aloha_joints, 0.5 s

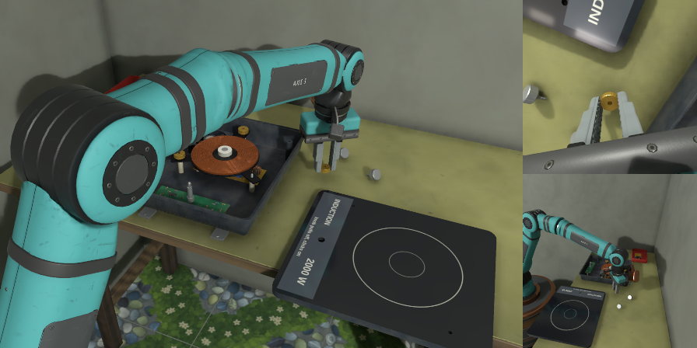R joints -10 25 80 0 75 -48, 883 144 30, 0 0 -100, -85 53 0, 22. Base. Camera 175 -365 639, 57 56 -59, 71 -70 1
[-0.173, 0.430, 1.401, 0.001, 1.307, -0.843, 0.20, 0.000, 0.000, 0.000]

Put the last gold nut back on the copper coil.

[-0.208, 0.349, 1.421, -0.002, 1.366, -1.619, 0.00, 0.000, 0.000, 0.000]
